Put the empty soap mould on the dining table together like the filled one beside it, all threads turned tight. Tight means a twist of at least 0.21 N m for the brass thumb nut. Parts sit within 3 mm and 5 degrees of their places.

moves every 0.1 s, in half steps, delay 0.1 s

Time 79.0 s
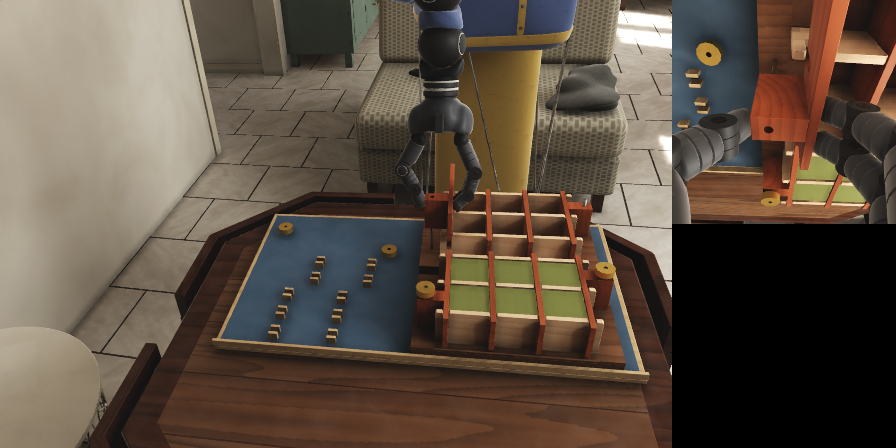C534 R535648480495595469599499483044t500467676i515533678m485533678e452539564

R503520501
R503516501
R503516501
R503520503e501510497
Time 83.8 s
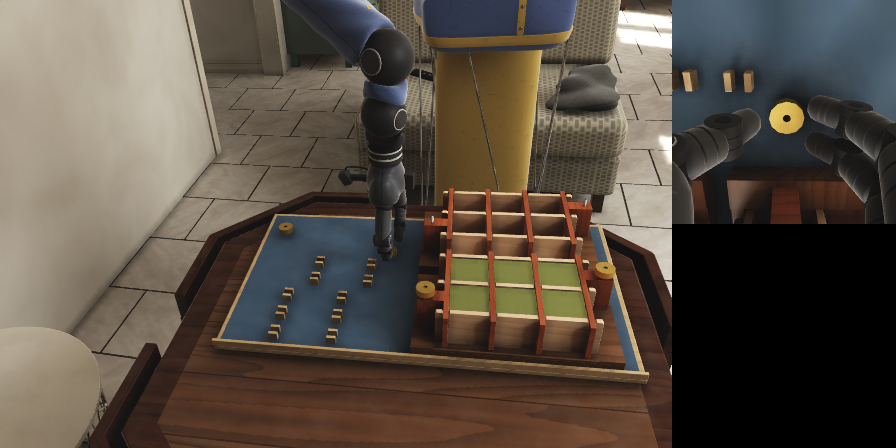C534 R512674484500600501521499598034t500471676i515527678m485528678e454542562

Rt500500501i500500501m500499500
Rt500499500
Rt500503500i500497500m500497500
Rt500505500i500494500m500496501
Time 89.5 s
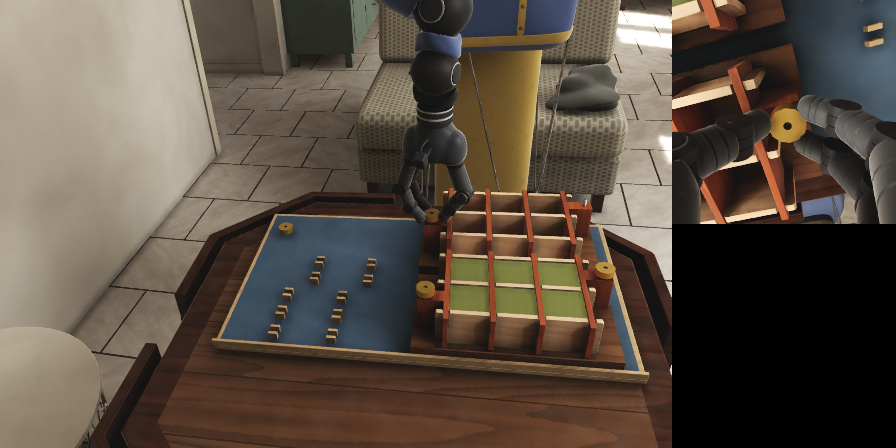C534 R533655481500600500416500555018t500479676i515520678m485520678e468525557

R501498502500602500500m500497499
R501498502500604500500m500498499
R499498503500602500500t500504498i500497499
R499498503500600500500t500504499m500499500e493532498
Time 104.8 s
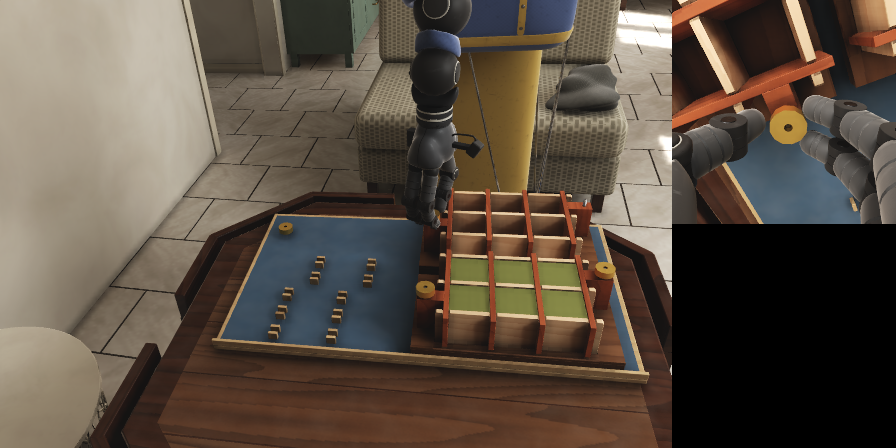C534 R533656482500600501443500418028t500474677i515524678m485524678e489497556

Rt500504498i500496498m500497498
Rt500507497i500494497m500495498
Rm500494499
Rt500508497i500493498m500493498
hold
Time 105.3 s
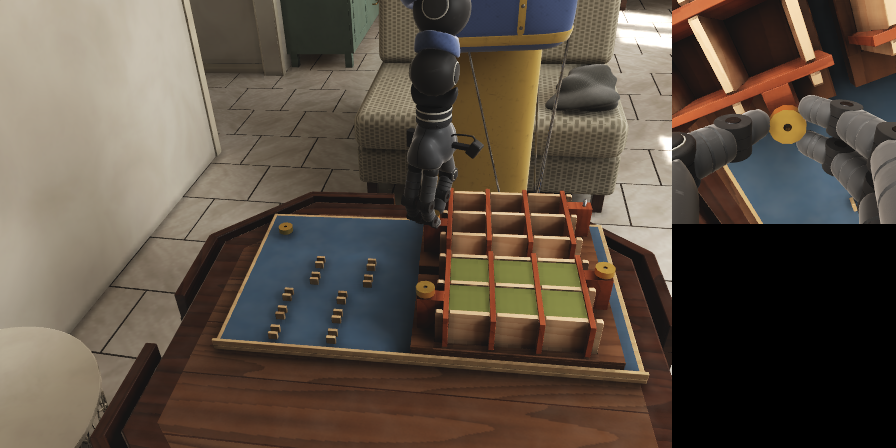C534 R533656482500600501443500418021t500478676i515520678m485522677e488499556

Ri500493498m500493498
R503496501498532501500t500508498e474530498
R503496501498574501500i500492498
R501498502500598500500t500509497m500492497
R503496501500604500500t500510496i500492497m500491497
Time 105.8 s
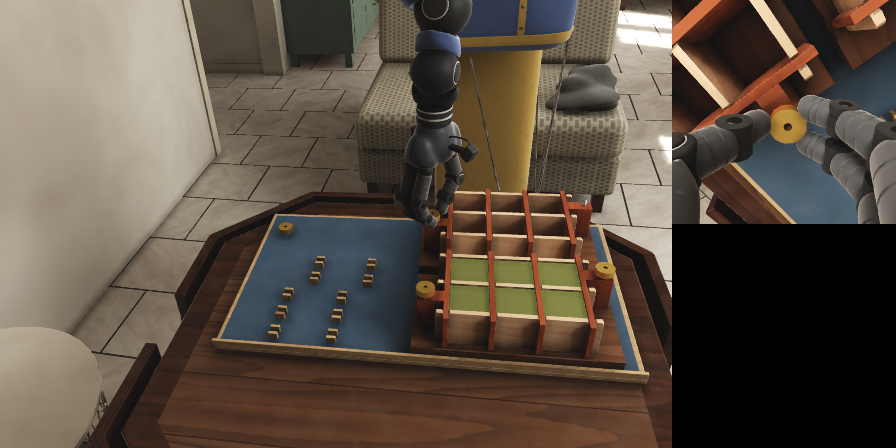C534 R533655482500600500418499443019t500479676i515520678m485521678e483503557

R504498501500604500500t500511496i500492497
R504498499500602500500m500493498
R502496499500602500500t500509497i500493498
R500498500500604500500e478540496
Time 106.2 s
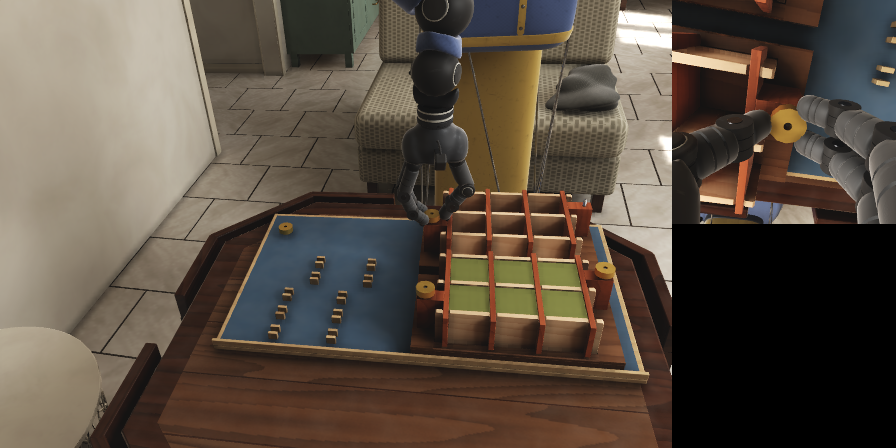C534 R533655481499600500401499515018t500479675i515519678m485520677e476511556

R500498500500604500500t500508497m500494498
R501498502498602501500
R501498502498602501500t500508498i500494498m500495499e479538500
R501498502500604500500
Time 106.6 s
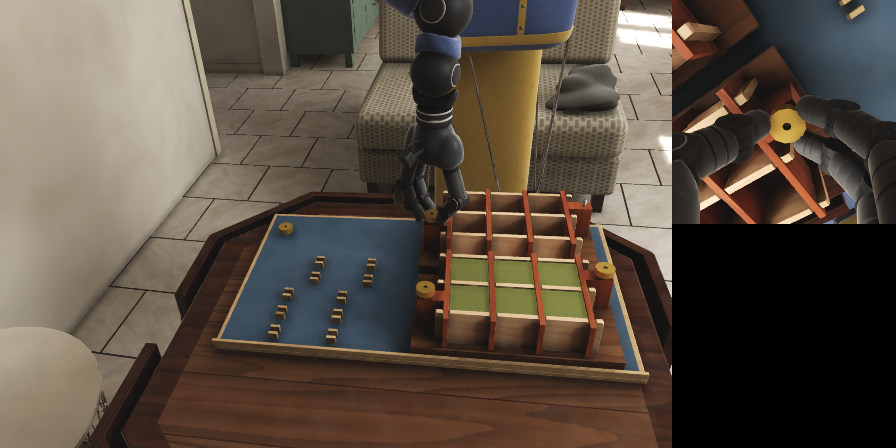C534 R533655481499600500439500579018t500479676i515519678m485519677e471519556

R501498502500602500500i500495498
R501500502500600500500t500507498m500496499e485538498
R501498502500602500500i500496499
R501500504500602500500t500505498i500497499m500497499
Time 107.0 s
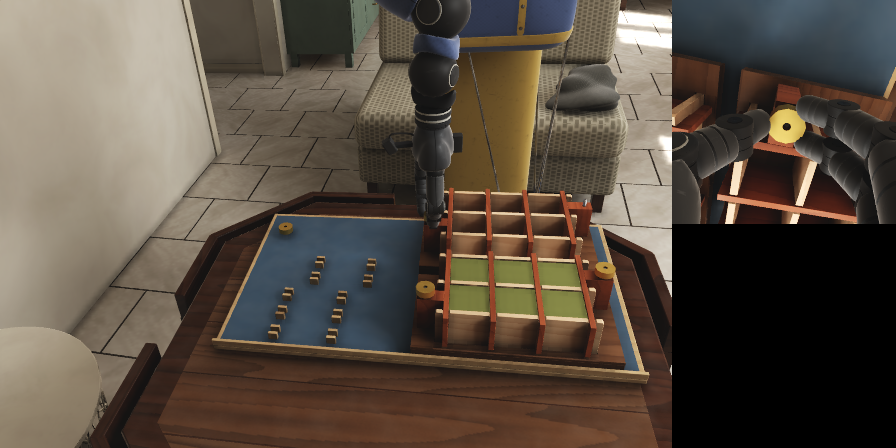C534 R532655481500600500511500599018t500479676i515518677m485520678e467526557

R501500504500600500500e487534500
R499498504500600500500i500498499m500498499
R501498504500598500500
R501498504500598500500t500506498i500498499m500497499e493532498
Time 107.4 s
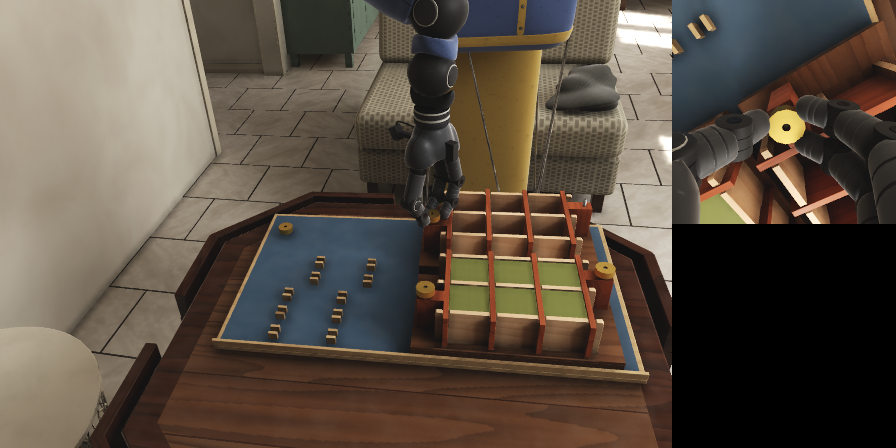C534 R532655481500600500576500565018t500478676i515518677m485520677e464533557

R501498504500596500500t500507498i500497500m500495499
R501498504498598501500
R502500506500598500500i500496499e494526500
R504498505500598500500
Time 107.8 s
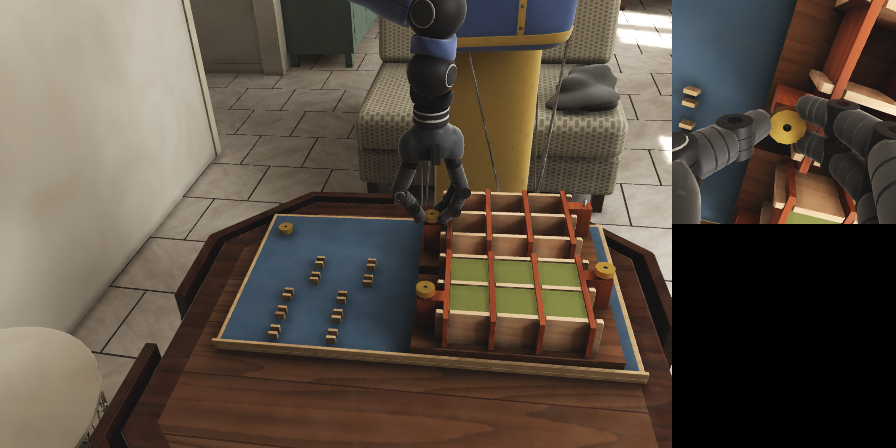C534 R532655481500600500600500508018t500479676i515518678m485520678e461539558

R503498503500598500500t500505498i500497499m500496499
R504500505500598500500t500504499i500498500
R504498505500598500500t500503499i500499500m500497499e497526499
R503498503500598500500
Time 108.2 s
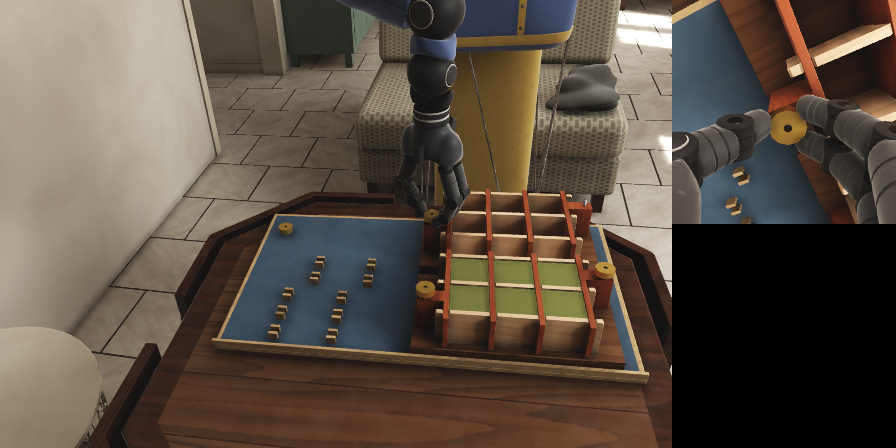C534 R532655482500600500574500433018t500479676i515519678m485521678e460545558

R503500503500600500500
R505500503500598500500e501520497
R505500503501598502500t500502499
R505498503500582500500i500499499m500498499
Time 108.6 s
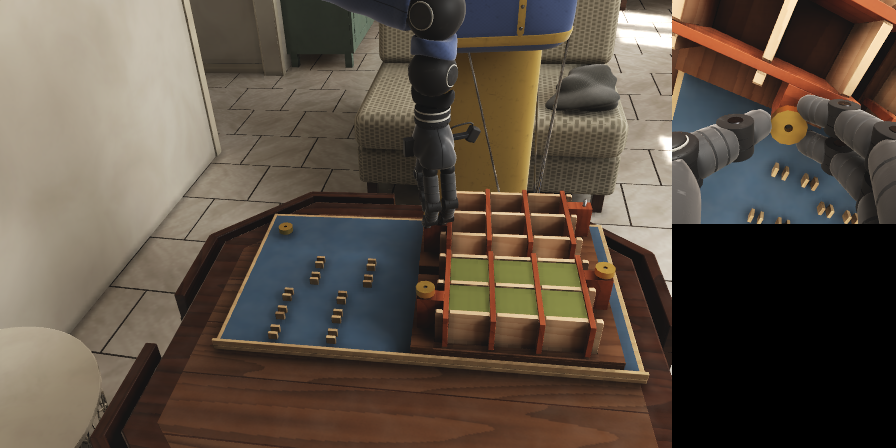C534 R532656482500600500519500402018t500479676i515519678m485521678e459549558

R503498503500546500500t500501500i500499500m500499500
Rt500499500i500501500m500501500
Rt500497500i500502500m500502500
R501498502500500500500t500496500i500504500m500504500
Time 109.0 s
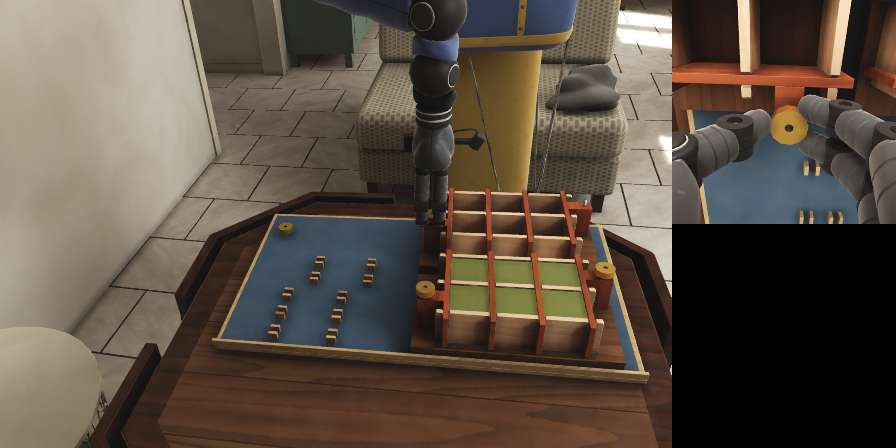C534 R533656482500600500481500402020t500479676i515520678m485523678e459551558

Rt500496500
Ri500503500
Rm500500499
R503496503500484500500i500502500m500499500e504484499
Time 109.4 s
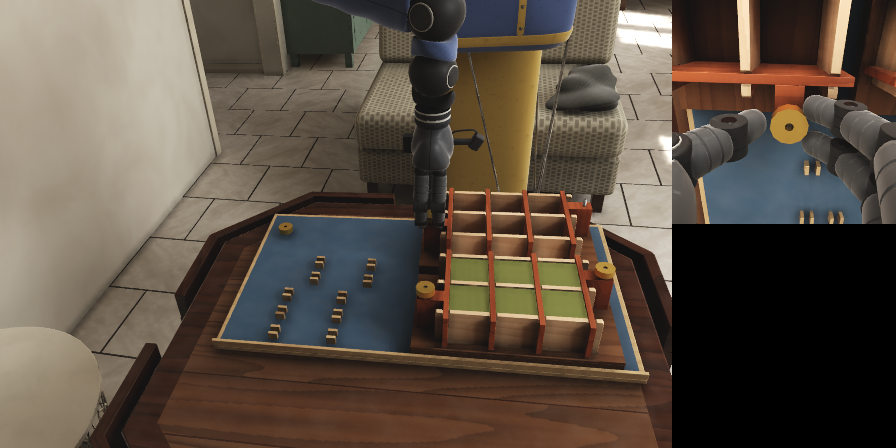C534 R532656482500600500481500402028t500474676i515524678m485526678e459551558

R503496501500448500500t500499500
R500494500500416500500m500500501e506474498
R501498502500402500500
R501496502500400500500
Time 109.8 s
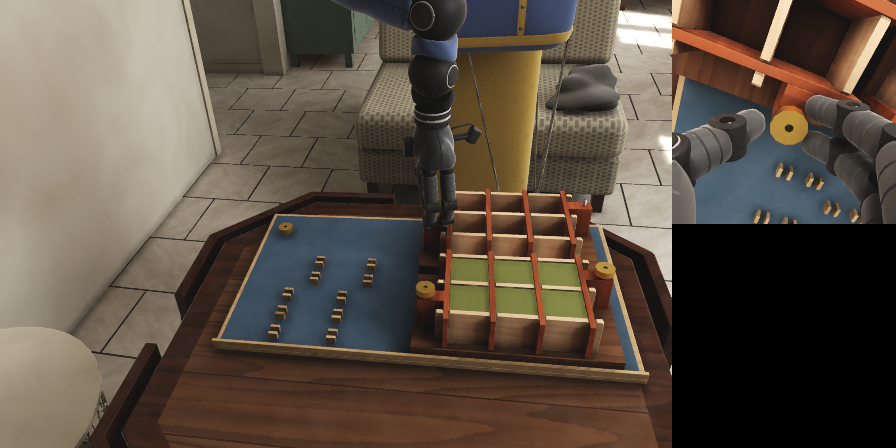C534 R532656482500600500515500401029t500474676i515526678m485525678e460547558

R501498502501402502500e506482498
R500498500501404502500i500499500
R499496498500402500500e510476497
R500498500500404500500
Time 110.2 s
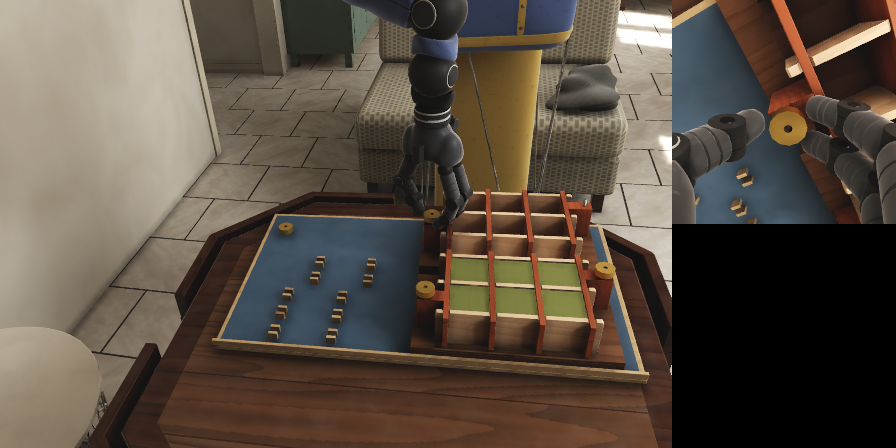C534 R532656482499600500578501437030t500473676i515526678m485525679e461542557

R500496500500404500500
R502496499500404500500e511478496
R504498501500402500500m500501500
R503496501501400502500m500502500
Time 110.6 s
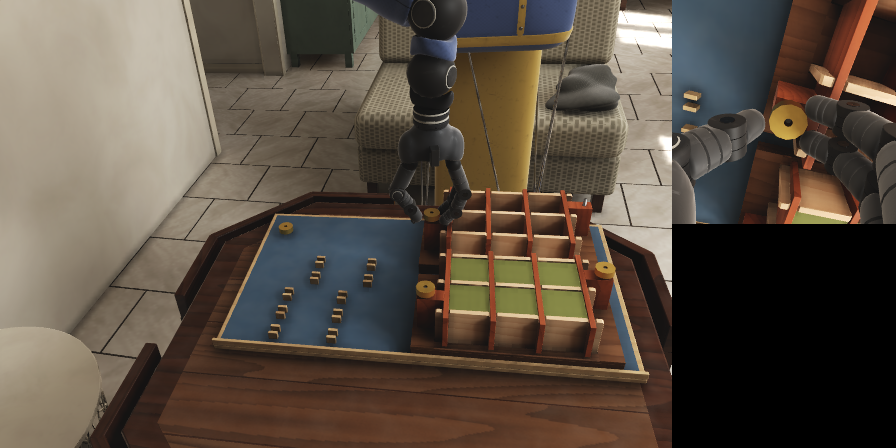C534 R532656481500600500600500503029t500473676i515526678m485524678e462536557

R502496499501402502500e515476495
R504496499500400500500
R504496499500398500500
R503498501500400500500e516474497
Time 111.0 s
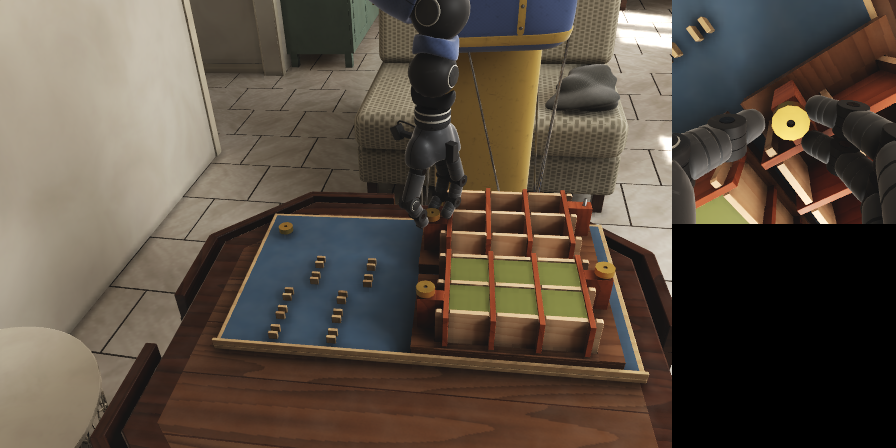C534 R532656481499600501565500576030t500473676i515526678m485526678e465530557

R504496501500398500500
R504496501500398500500
R504496501500398500500e520472496
R504496501500398500500
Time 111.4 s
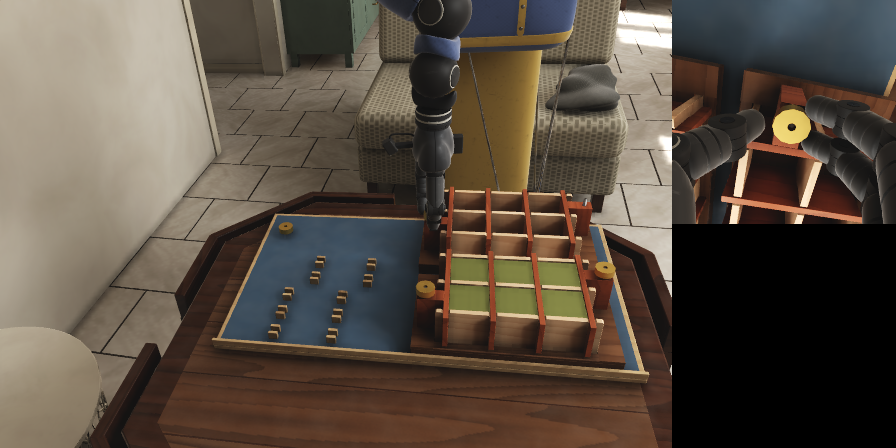C534 R532656481500600501494499600030t500473676i515526678m485526678e469524556

R505496503500398500500m500499500
R504496505500398500500e524470497
R503496503498398501500
R503496503498398501500
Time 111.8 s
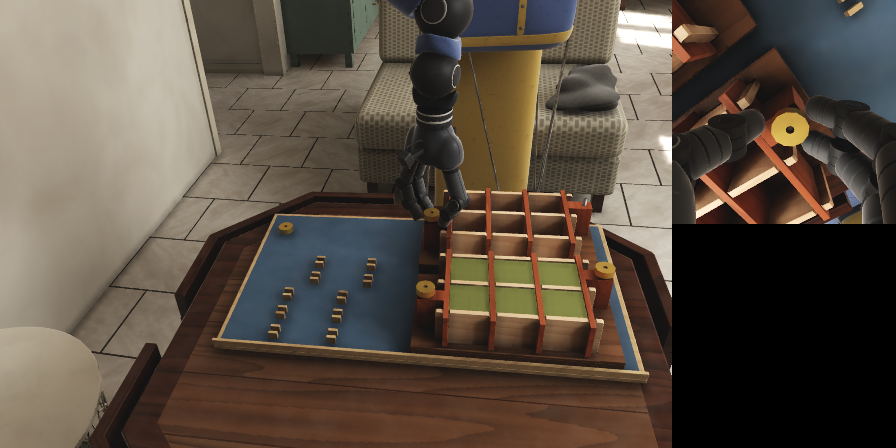C534 R533656481499600501434499575030t500473676i515526678m485526678e473516556

R503498503500398500500e530468497
R503496503500398500500
R503496503500396500500
R501496504500394500500
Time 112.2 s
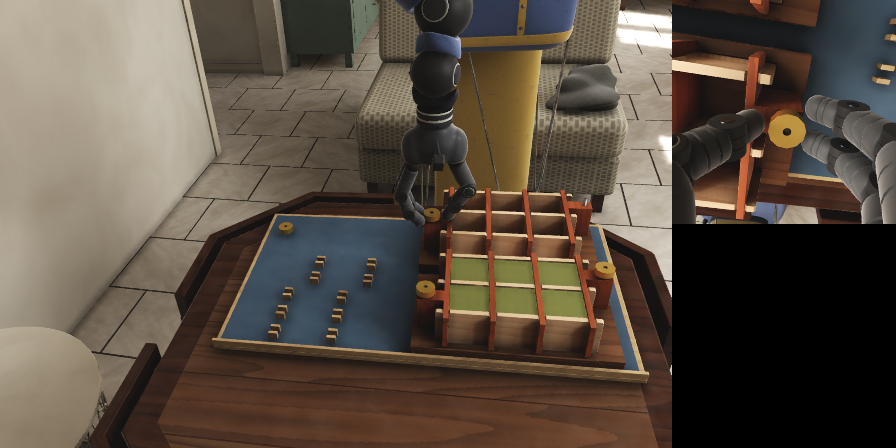C534 R533656481500600500400500509030t500473676i515526678m485526678e479508556

R501496504501394502500
R501494504501394502500
R501496504500404500500
R501496502500444500500
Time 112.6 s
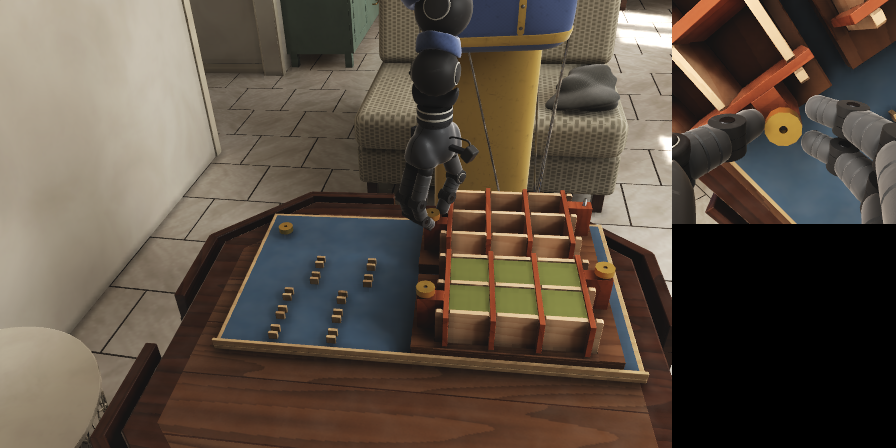C534 R533656482499600500430500429030t500473676i515526678m485526678e486500556

R501498502500480500500
hold
Rt500500501
R503496503
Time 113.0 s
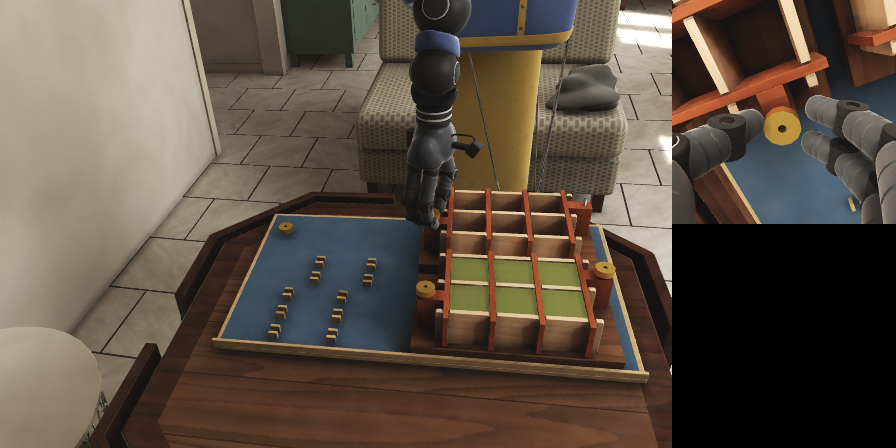C534 R533656482500600500443500418030t500473676i515526678m485526678e489498556

R502496508
R503498510e489512499
R502498508e489514497
hold
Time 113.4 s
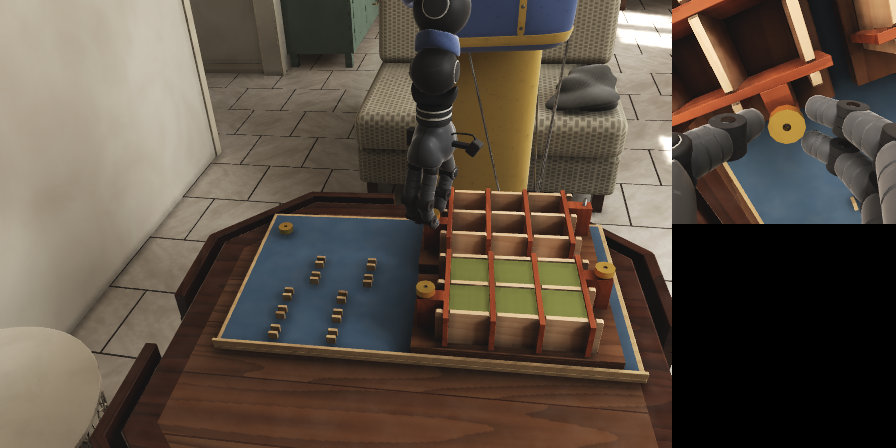C534 R533656483500600500443500418030t500473677i515526678m485526678e488498557

hold
Rt500506500i500494500m500494500
hold
Rt500502500i500499500m500499500
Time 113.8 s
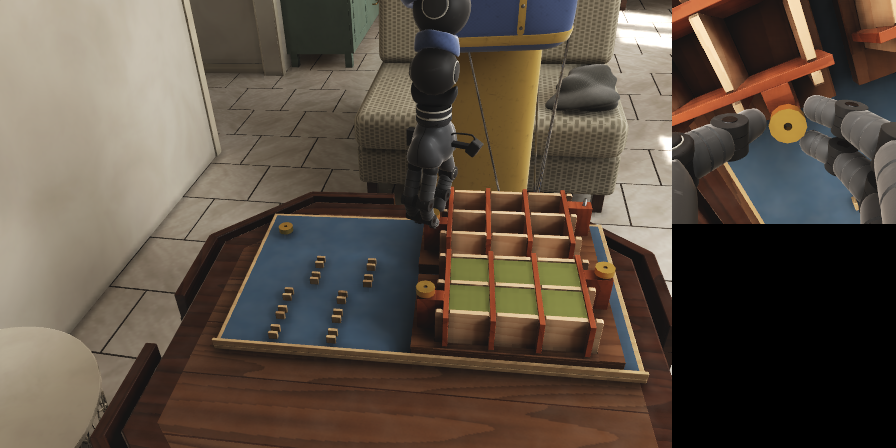C534 R533656483500600500443500418024t500476677i515523678m485523678e487499557

Rt500504498i500497499m500497499
Rt500508497i500494498m500494498
Rm500494498
Rt500508497i500494498m500493498
Ri500494498
hold
R503496501500510500500t500507498m500494498e491516497
R503496501500546500500e472536496
R502496499500582500500
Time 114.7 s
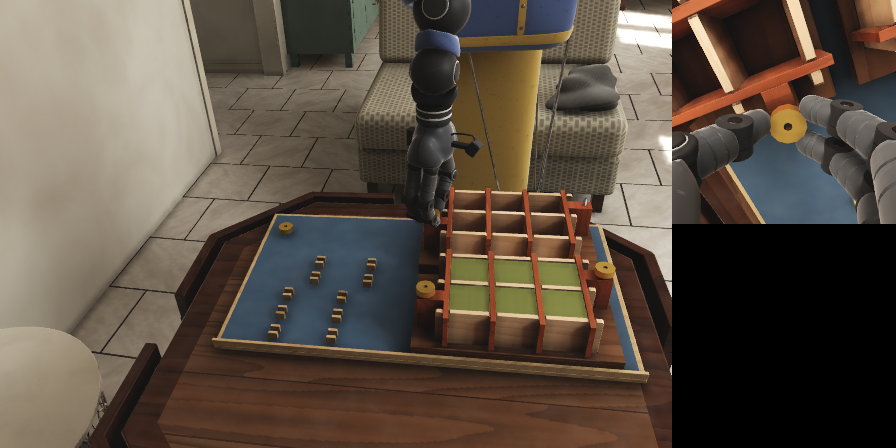C534 R533656483499600500441500420020t500479676i515521678m485521678e486499557

R502496499500600500500
R504498499500604500500i500496499m500495499
R504498499500602500500t500506498m500496499
R502498499498604501500i500497499e475542495
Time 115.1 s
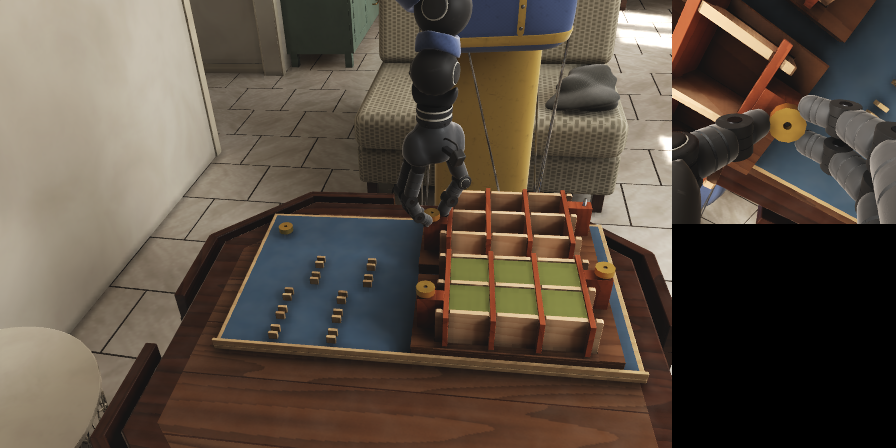C534 R533656483500600501403500474019t500479677i515520678m485520678e478508557

R502498499498604501500t500504498
R501498502500602500500i500498500m500497499
R500498500500602500500t500503499e480540498
R500498500500602500500t500505499i500498499
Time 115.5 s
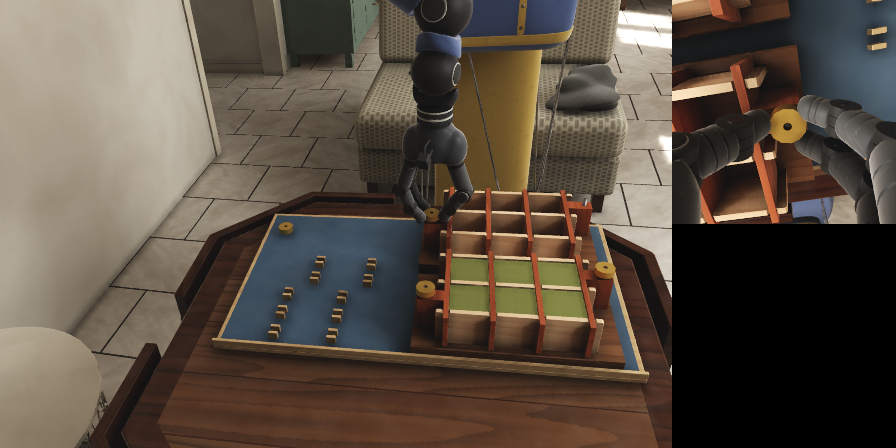C534 R533656482499600500408499540019t500479676i515520678m485520678e472516557

R500498500500602500500
R501498502500602500500i500497499m500497499e484538497
R499498503498602501500i500498499
R501498502498602501500
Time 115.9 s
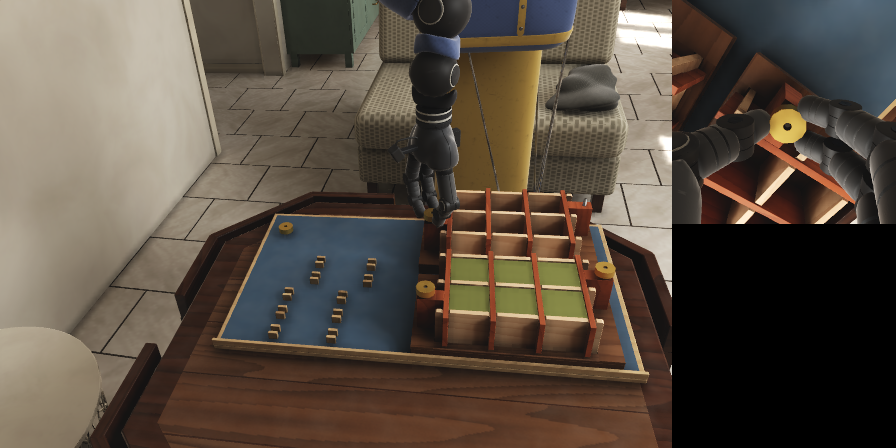C534 R533656482500600501470499595018t500479677i515520678m485520678e468523557

R499498503500602500500t500504499m500498500e485534500
R499500504500600500500i500499500
R501498504500598500500
R501498504500598500500e489534499
